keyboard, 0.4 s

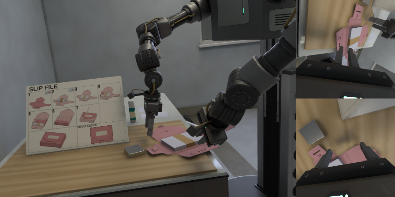R -35 369 1018, -19 98 -2, -10 0 100, 88. L 140 342 806, -24 66 71, -15 -75 65, 17. Base. Camera 432, -2 23 97, 99 10 0

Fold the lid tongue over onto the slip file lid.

R> d13 r10 w29 i1 q6 l3 x37 L> a4 r7 w22 k9 q3 l1 z40
